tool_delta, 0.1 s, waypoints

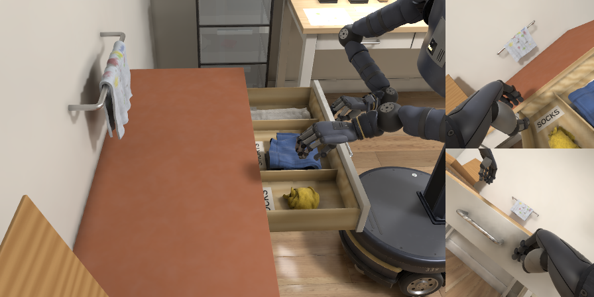R 400 887 1229, -69 69 -22, -66 -72 -21, 0, tips 14 55 118, 24 46 123, 3 52 125, -13 51 121, -28 52 110. L 234 728 875, -42 91 2, 90 42 -5, 36, tips 15 -22 124, 21 -72 125, 4 -72 125, -12 -72 122, -28 -74 109. Base. Camera 1550, 0 63 77, 100 0 0

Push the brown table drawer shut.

R498507506t497486505i500505502m500500499r500501501l500500500 L500500500t500501500i500500500m499500500r500500500l500500500 B500500500
